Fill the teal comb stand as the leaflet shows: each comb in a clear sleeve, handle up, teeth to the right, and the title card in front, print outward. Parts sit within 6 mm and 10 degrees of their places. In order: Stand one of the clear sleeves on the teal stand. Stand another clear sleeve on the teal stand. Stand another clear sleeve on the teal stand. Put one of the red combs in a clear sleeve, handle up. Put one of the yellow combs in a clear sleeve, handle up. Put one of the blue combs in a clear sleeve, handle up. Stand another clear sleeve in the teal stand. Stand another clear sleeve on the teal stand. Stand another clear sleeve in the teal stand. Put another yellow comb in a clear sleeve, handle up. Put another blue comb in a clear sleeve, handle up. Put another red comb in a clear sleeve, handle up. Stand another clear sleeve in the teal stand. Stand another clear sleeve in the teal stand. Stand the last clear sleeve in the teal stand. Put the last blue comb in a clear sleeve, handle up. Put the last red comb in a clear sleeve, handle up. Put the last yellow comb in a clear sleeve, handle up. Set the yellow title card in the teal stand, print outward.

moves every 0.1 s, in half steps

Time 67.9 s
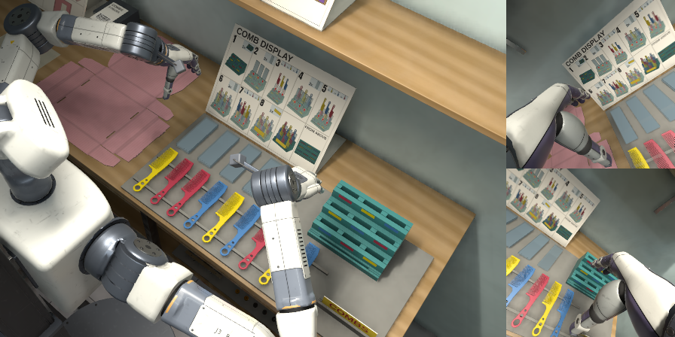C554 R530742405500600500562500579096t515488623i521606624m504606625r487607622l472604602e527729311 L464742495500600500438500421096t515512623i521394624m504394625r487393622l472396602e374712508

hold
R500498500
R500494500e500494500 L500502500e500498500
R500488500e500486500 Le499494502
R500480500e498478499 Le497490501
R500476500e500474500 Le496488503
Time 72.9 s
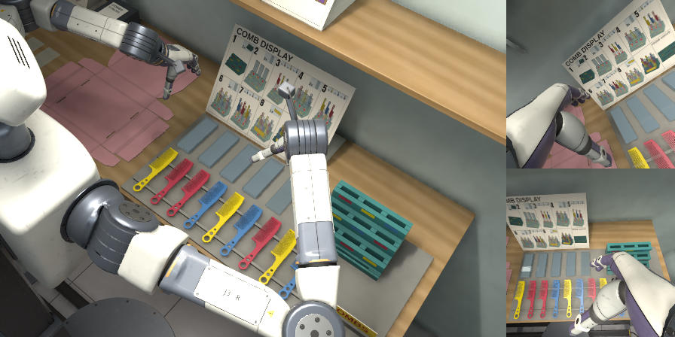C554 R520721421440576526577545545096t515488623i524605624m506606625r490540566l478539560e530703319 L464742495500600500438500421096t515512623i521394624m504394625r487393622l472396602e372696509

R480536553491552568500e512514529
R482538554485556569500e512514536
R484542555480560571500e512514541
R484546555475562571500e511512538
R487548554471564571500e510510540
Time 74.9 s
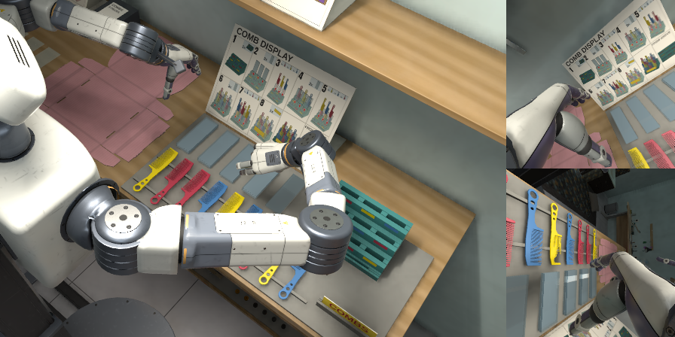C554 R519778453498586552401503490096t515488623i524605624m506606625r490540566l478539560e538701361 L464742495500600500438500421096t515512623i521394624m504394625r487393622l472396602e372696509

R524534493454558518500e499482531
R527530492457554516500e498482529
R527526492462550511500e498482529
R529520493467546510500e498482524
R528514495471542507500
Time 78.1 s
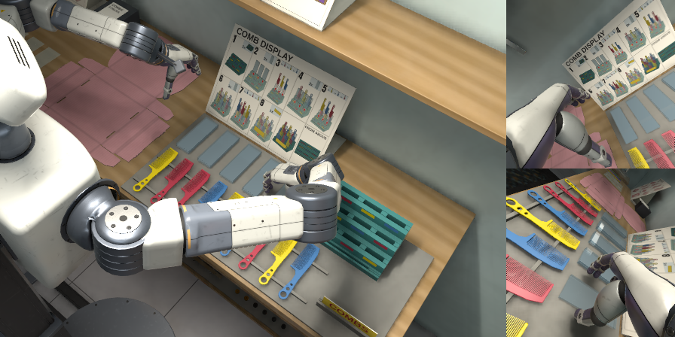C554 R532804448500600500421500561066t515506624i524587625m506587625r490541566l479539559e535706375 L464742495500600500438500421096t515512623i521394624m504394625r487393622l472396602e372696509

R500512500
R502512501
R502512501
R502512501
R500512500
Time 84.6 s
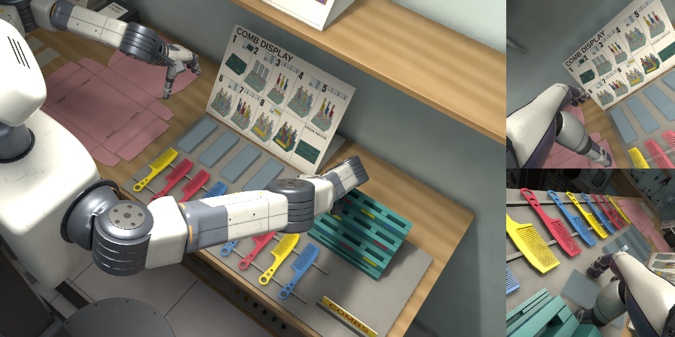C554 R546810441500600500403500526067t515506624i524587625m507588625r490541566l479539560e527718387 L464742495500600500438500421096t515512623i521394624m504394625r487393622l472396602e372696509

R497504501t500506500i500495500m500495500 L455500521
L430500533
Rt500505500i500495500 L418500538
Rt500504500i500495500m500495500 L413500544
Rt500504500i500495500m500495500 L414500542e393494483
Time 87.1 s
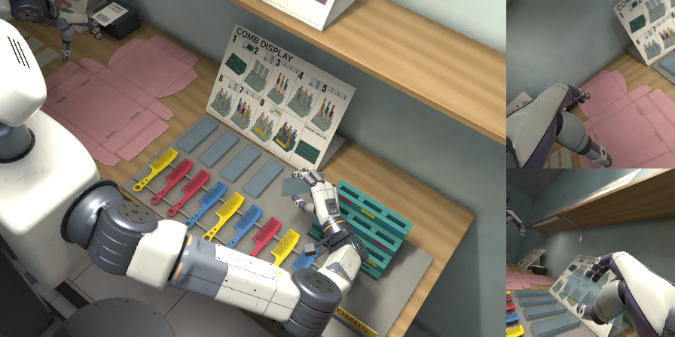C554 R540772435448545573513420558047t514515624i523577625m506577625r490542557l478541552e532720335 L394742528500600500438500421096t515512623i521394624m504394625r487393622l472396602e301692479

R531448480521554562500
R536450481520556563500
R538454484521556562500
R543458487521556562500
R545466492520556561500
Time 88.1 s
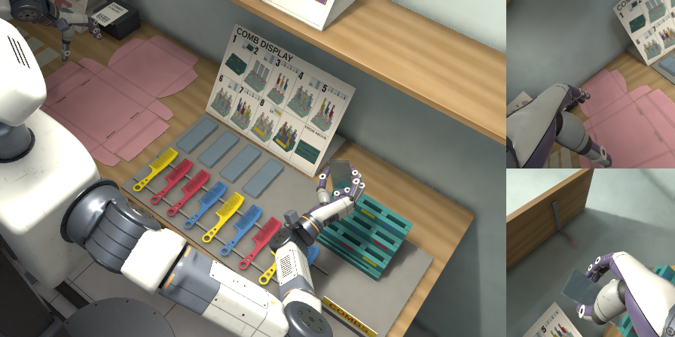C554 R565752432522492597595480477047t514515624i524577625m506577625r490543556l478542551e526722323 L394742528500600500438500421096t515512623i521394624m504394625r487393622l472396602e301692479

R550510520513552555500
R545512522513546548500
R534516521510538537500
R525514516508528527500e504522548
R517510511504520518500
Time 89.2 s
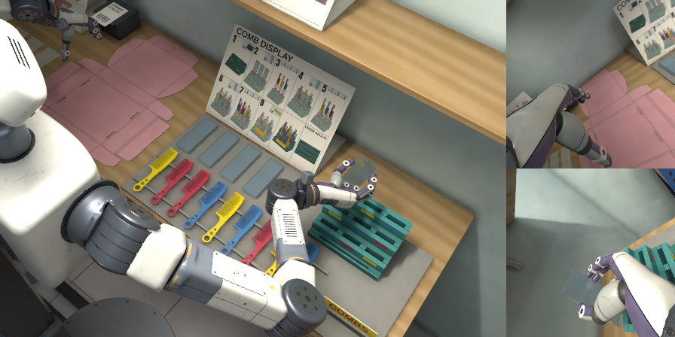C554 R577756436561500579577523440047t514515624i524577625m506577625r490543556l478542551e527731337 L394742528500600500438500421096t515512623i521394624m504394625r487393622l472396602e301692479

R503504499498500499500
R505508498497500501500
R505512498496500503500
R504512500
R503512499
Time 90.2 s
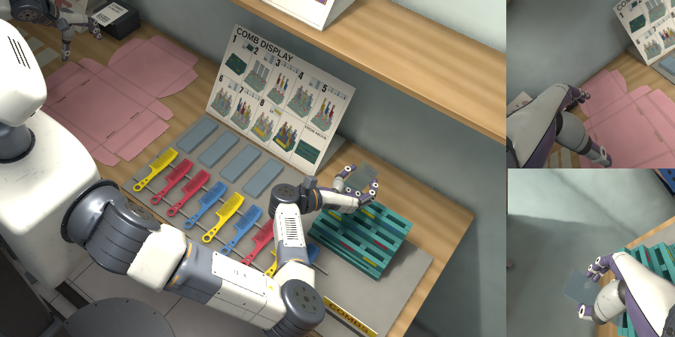C554 R579762435561502579577522440047t514515624i524577625m506577625r490543556l478542551e526733337 L394742528500600500438500421096t515512623i521394624m504394625r487393622l472396602e301692479

R506508494
R507508492
R505508496496500498500
R500510500496500495500
R495510504495500493500
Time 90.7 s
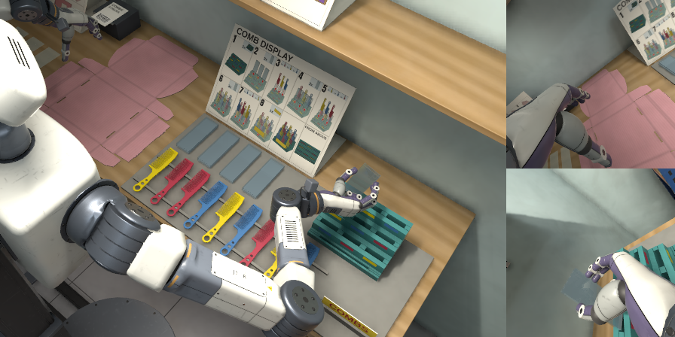C554 R580764435561503579577520439047t516515624i524577625m506576625r490543556l478542551e526733337 L394742528500600500438500421096t515512623i521394624m504394625r487393622l472396602e301692479

R494510506495500493500
R494508506495500493500
R493508505495500493500
R493510505493500492500
R492510507493500492500
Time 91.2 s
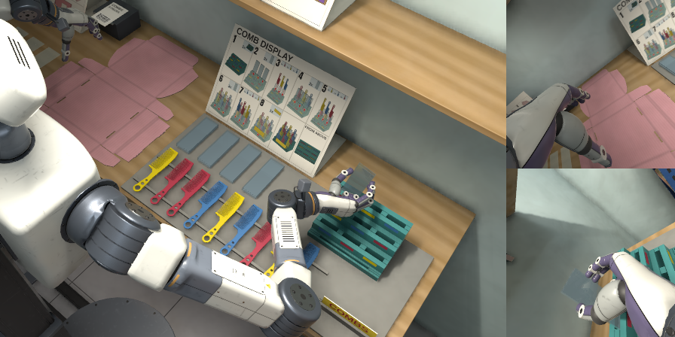C554 R578766436561502579578512439047t515515624i524577625m506577625r490543556l478542551e525735339 L394742528500600500438500421096t515512623i521394624m504394625r487393622l472396602e301692479

R493508505495500493500
R493508505495500493500
R493510505495500493500
R492510507495500493500
R492510507494500494500
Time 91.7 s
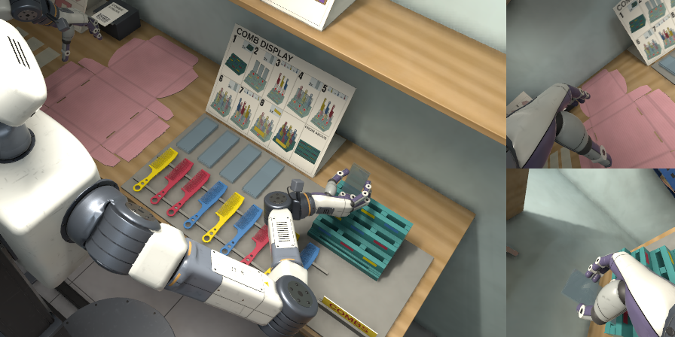C554 R576768438562502579579505438047t515515624i524577625m506577625r490543556l478542551e524738342 L394742528500600500438500421096t515512623i521394624m504394625r487393622l472396602e301692479

R493508505494500494500
R494510503495500493500
R496512503
R499512502
R500512500
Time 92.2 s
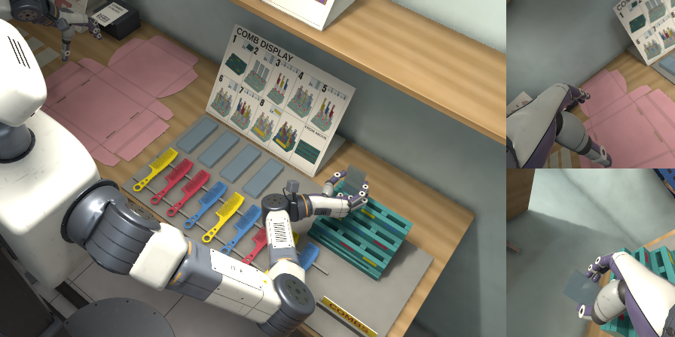C554 R576771438562502579579500438047t514515624i524577625m506577625r490543556l478542551e523740343 L394742528500600500438500421096t515512623i521394624m504394625r487393622l472396602e301692479

R500512500e501500507
R500510500
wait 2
Rt500513498i499493499
R500502500t500506500i499497500m500497500
R498504499t500499500i500501500m500501500
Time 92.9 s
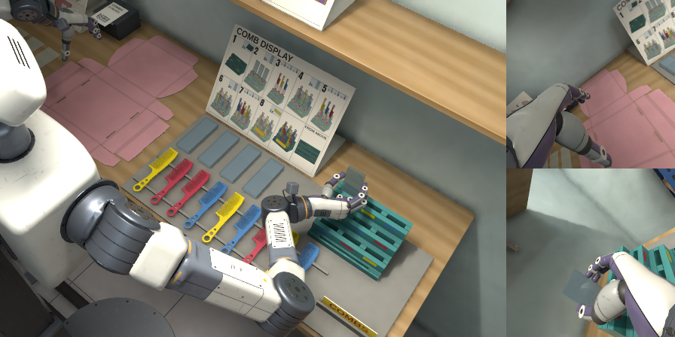C554 R576772438562502579579500438048t514514624i524577625m506577626r490543556l478542551e523740344 L394742528500600500438500421096t515512623i521394624m504394625r487393622l472396602e301692479

R497504496t500498500i500503500m500502500
R496502495t500496500i500504500m500504500
R488496484t500490500i500510500m500511500r500499502l500499502
R480490473498500499500t500492500r500499504l500499503
R480486469494492494500m500506500r500497505l501498506
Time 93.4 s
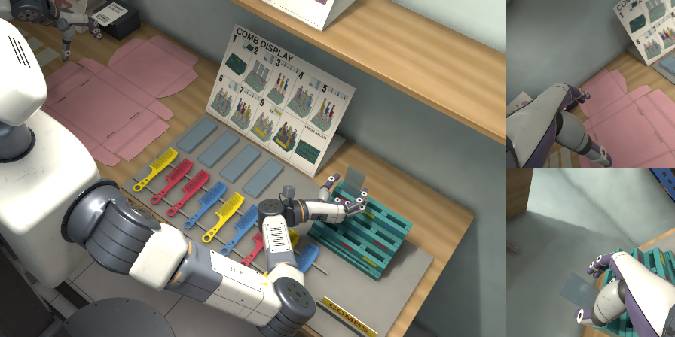C554 R573772435562503579579499438068t515505624i524587625m507588626r490541559l478541553e523739341 L394742528500600500438500421096t515512623i521394624m504394625r487393622l472396602e301692479

R486482472488480489500t500499500r500499506l500499503
R487480470481464481500l501498503
R483476468475454475500r500501503l501499503
R476474469471444470500r500500502
R468474471468438467500r500500502
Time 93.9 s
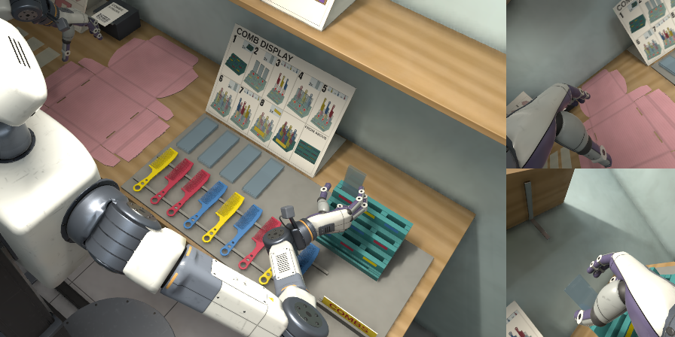C554 R567766428532511594592474471069t515505624i524588625m507589626r490541565l479539559e526727326 L394742528500600500438500421096t515512623i521394624m504394625r487393622l472396602e301692479

R462480477466434466500l500500501
R457484486467432464500
R454490498469432465500
R451496506470432463500
R449502515470432463500
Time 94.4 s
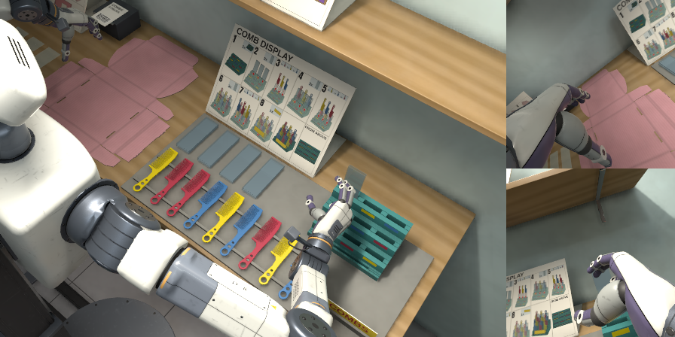C554 R554764427485534593579447532069t515505624i524588625m507589626r490541566l479539559e527712315 L394742528500600500438500421096t515512623i521394624m504394625r487393622l472396602e301692479

R445508522473432462500
R442514532474432461500e517488527
R438520539475432462500e522494544
R438526548476434460500e527498560
R434534555475434457500e527502572
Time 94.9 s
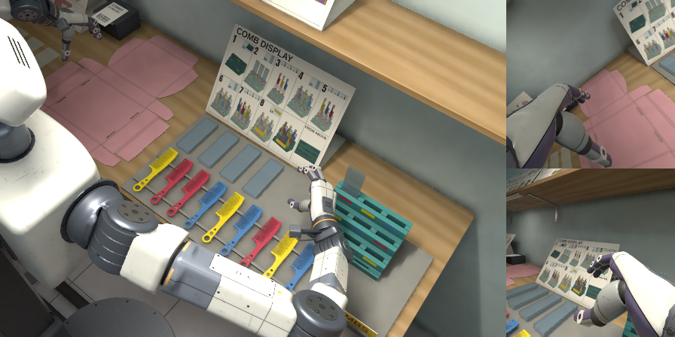C554 R538770434456562565528441576069t515505624i524588625m507589626r490541566l479539559e531709322 L394742528500600500438500421096t515512623i521394624m504394625r487393622l472396602e301692479

R434538560477436454500e530498587
R434544564478436452500e528496599
R437552566477438451500
R440560570477440449500
R443568572477440446500
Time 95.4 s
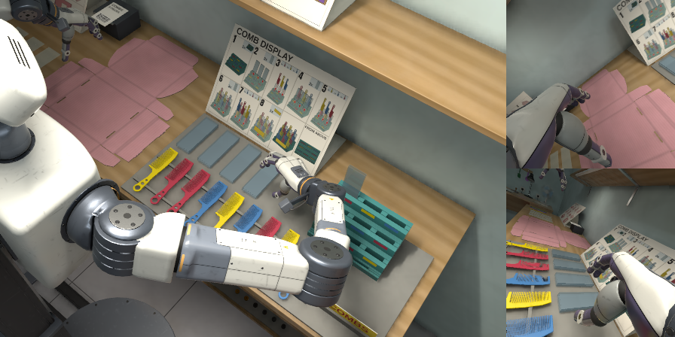C554 R522784449463589527463459583069t515505624i524588625m507589626r490541566l479539559e537708347 L394742528500600500438500421096t515512623i521394624m504394625r487393622l472396602e301692479

R449574568477444446500
R463570560477452449500
R475564550481460456500
R486550538485468465500
R492540527487476473500
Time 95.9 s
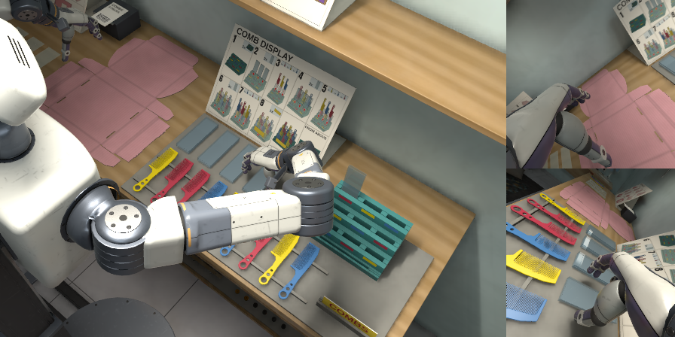C554 R516800461492600503426492567069t515505624i524588625m507589626r490541566l479539559e534706379 L394742528500600500438500421096t515512623i521394624m504394625r487393622l472396602e301692479

R498526517492484482500
R497518510495490488500
hold
R499502502499500497500
hold
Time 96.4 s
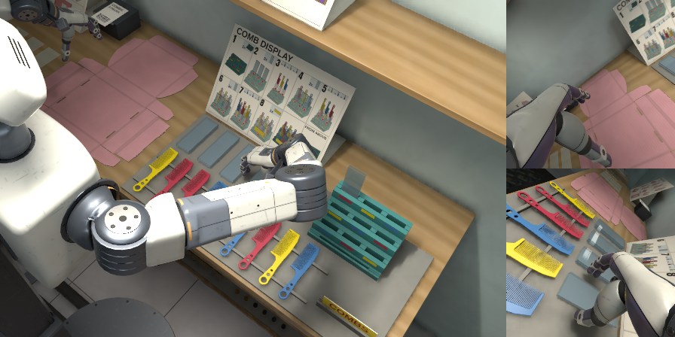C554 R516803462500600499422500562069t515505624i524588625m507589626r490541566l479539559e531705386 L394742528500600500438500421096t515512623i521394624m504394625r487393622l472396602e301692479

hold
R500512500t500505500i500495500m500495500
R499522497
R499528497i500495500m500495500
R498524499t500504500i500495500m500495500
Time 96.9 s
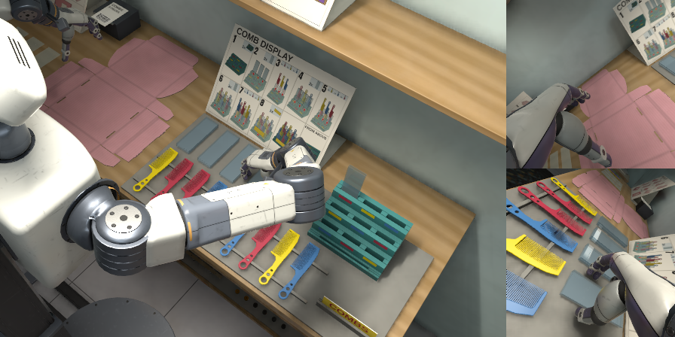C554 R516807462500600499422500563059t515509624i524583625m507583626r490541566l479539559e530708387 L394742528500600500438500421096t515512623i521394624m504394625r487393622l472396602e301692479

R500514500503498499500t500504500i500495500m500495500
Rt500504500i500495500m500495500
R500500500t500504500i500495500m500494500
Rt500504500i500495500m500494500
Rt501500500i499500500m500499500
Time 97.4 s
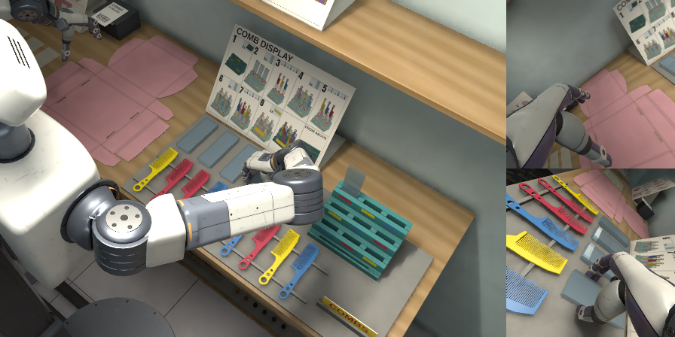C554 R516808462500600500421500562049t515513625i524576625m507576626r490541566l479539559e530709387 L394742528500600500438500421096t515512623i521394624m504394625r487393622l472396602e301692479

Rt501506500i500499500m500498499
Rt501511499i500497500m500496499r500500497l500500498
R500498500t501514498i500494499m500494498l501500497
R500490500t500513498r500500497
R500480500499502502500t500514498i499492499m499491498r500500497l501501497
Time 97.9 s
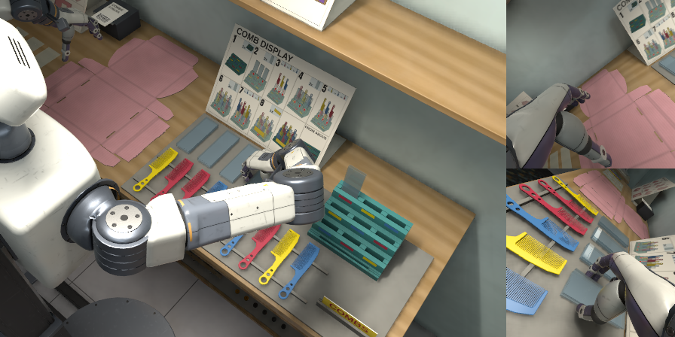C554 R516807462500600500421500562047t515515624i524576625m507576625r490541563l479539556e530709387 L394742528500600500438500421096t515512623i521394624m504394625r487393622l472396602e301692479

R498474499503512506500r500500497
R495470493509524514500r500500497l500500498
R497460485516538525500m500492498r500500497l500500498
R502448476521548532500
R512438465527560538500r500501497l500501498
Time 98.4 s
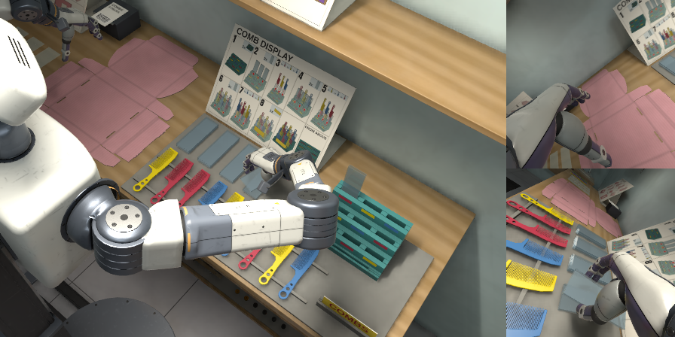C554 R515797459485598514443480580047t515515624i524576625m506576625r490541558l479540553e535707373 L394742528500600500438500421096t515512623i521394624m504394625r487393622l472396602e301692479

R521432457530566541500
R537430448534568543500
R551432443534566541500r499501499l500501499
R558440443533560536500
R558448447530552532500
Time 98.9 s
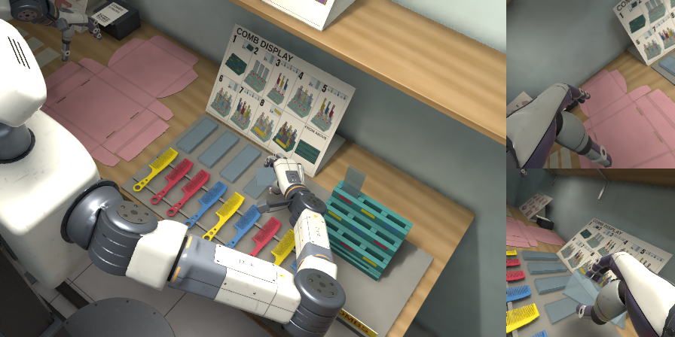C554 R525780448471581551502447585047t515515624i524576625m506576625r490542556l478541551e533716335 L394742527500600500438500421096t515512623i521394624m504394625r487393622l472396602e301692479

R556456451529548530500
R560460453529546530500e455534419
R562462452529546530500e457528429
R571458449530548532500
R582458444535554537500
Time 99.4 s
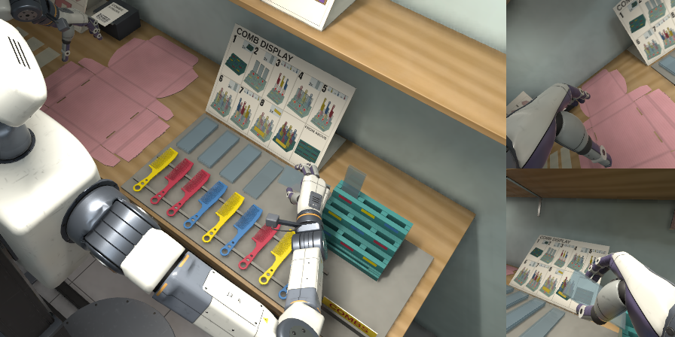C554 R541769437479558578547436560047t515515624i524576625m506576625r490542556l478541551e523723315 L394742528500600500438500421096t515512623i521394624m504394625r487393622l472396602e301692479

R593456441540558540500
R600462441542562543500
R603466444543562546500
R604472451544562549500
R598476457545558547500
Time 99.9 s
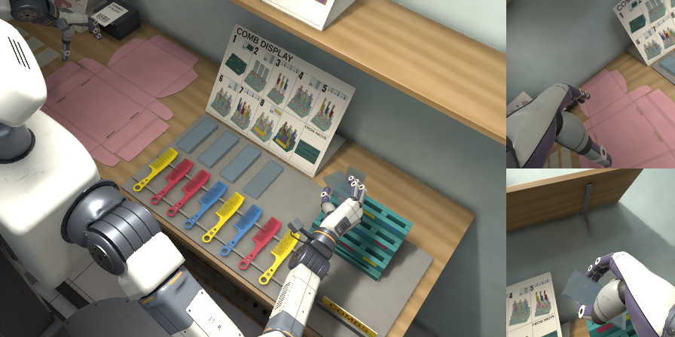C554 R566758425508524597587451505047t515515624i524576625m506576625r490542556l478541551e508737307 L394742528500600500438500421096t515512623i521394624m504394625r487393622l472396602e301692479

R585486469542554545500e438590535
R576492482538550543500e464566546
R572498493538550548500e488550560
R569504503539552550500
R557514513533548548500
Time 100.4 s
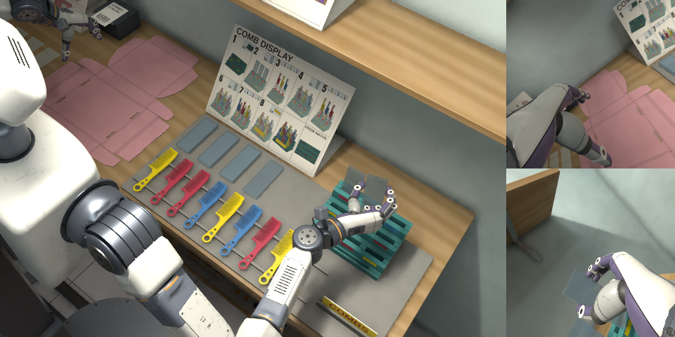C554 R585755422543502590590493457047t515515624i524576625m506576625r490542556l478541551e501753318 L394742528500600500438500421096t515512623i521394624m504394625r487393622l472396602e301692479

R543516521527540542500
R526516523522530535500
R518512521517524527500 L500500500
R510508515511516517500
R506504510504508509500
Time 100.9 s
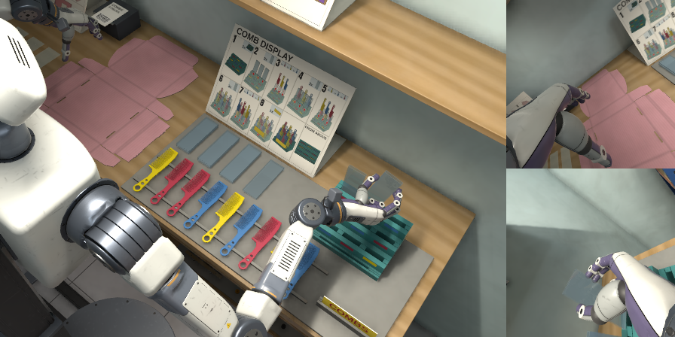C554 R592758426561501579577521440047t515515624i524576625m506576625r490542556l478541551e501759333 L394742528500600500438500421096t515512623i521394624m504394625r487393622l472396602e301692479

hold
R500502500499502502500t499514498m500493498r500501499
hold
hold
hold
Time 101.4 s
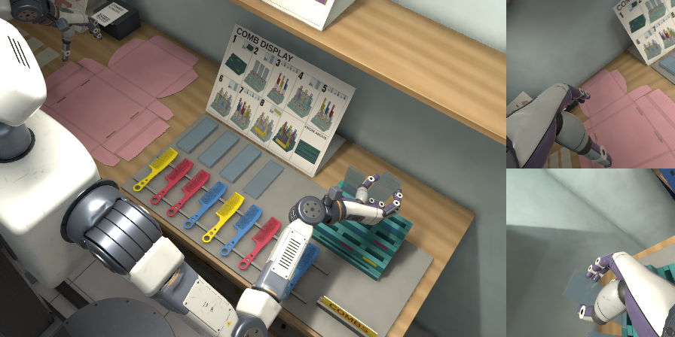C554 R592758426562503578576522439047t513515624i524576625m507576625r490543556l478541551e501759335 L394742528500600500438500421096t515512623i521394624m504394625r487393622l472396602e301692479

R503500499504500500500
R507500499507500499500
R507504499507500499500t502514498
R504508500
R501512498
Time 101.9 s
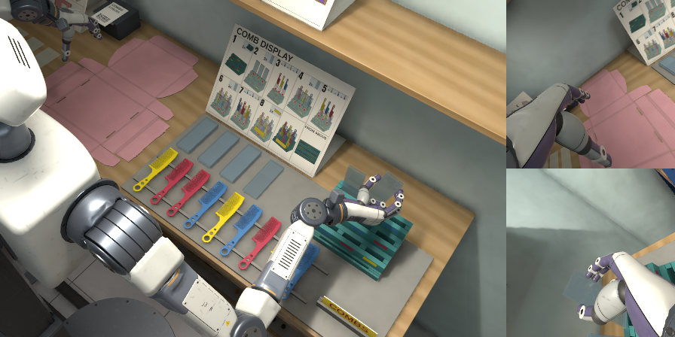C554 R593759426562499578576524440047t514514624i524576625m507576625r490543556l478541551e501760336 L394742528500600500438500421096t515512623i521394624m504394625r487393622l472396602e301692479

R502512496
R505512496
R507510495
R507510495
R507508495
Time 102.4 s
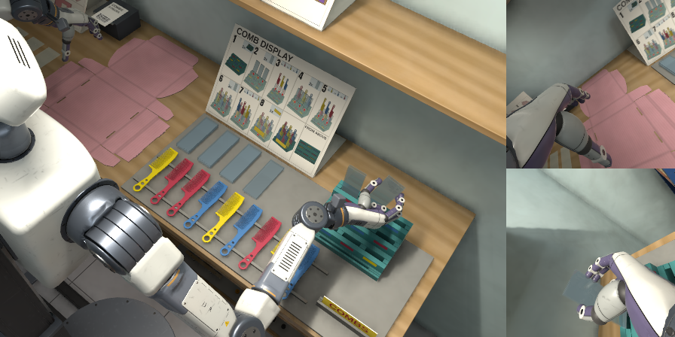C554 R594762425562499578576524440047t514514624i524576625m507576625r490543556l478541551e500760336 L394742528500600500438500421096t515512623i521394624m504394625r487393622l472396602e301692479

R507508495
R505508496499500497500
R500510500496500495500
R495512502495500493500
R493510505495500493500
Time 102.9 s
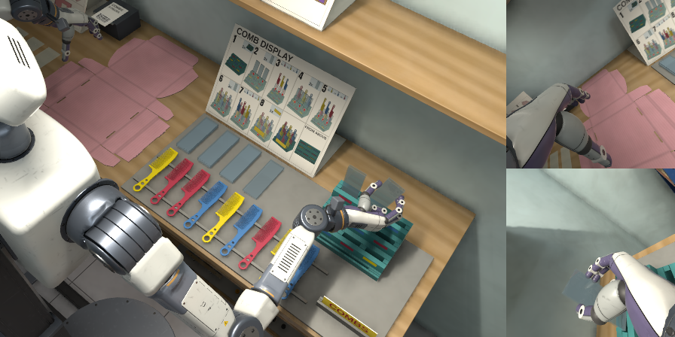C554 R594764425562499579577520440047t515514624i524576625m506576625r490543556l478541551e499761336 L394742528500600500438500421096t515512623i521394624m504394625r487393622l472396602e301692479

R493510505495500493500
R492508507495500493500
R492508507495500493500
R492508507495500493500
R493508505495500493500
